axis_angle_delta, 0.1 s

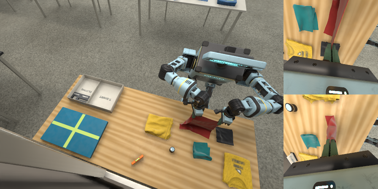R 556 -105 181, 13 6 -99, -94 -30 -15, 2. L 550 77 177, 14 -4 -99, -99 0 -14, 2. Base. Camera 1070 -310 1136, -51 -19 -84, -32 95 -2

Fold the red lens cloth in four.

right position: 0.0 -0.1 0.0; rotation: -0.88 0.12 0.45 0.2; gripper: 0.0
left position: 0.0 0.1 0.0; rotation: 0.65 -0.24 0.72 0.1; gripper: 0.1
base: 0.0 0.0 0.0
